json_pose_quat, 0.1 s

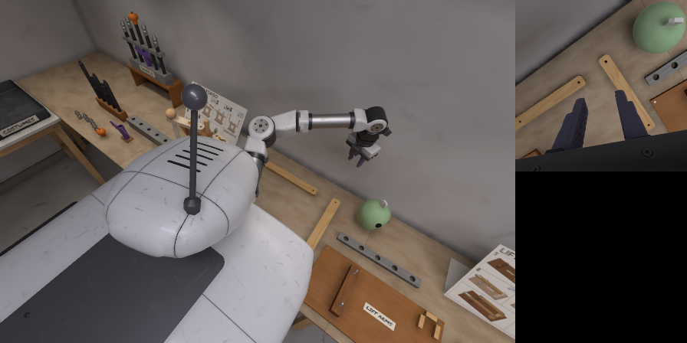R 788 -169 359, 13 -5 -99, -37 -93 0, 35. Base. Camera 54 -181 1050, 51 33 -79, 59 -81 5
{"arm": {"position": [0.788, -0.169, 0.359], "rotation": [0.011, 0.980, -0.185, 0.070], "gripper": 0.035}, "base": [0.000, 0.000, 0.000]}

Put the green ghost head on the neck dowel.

{"arm": {"position": [0.791, -0.227, 0.333], "rotation": [-0.001, 0.994, 0.002, 0.114]}}
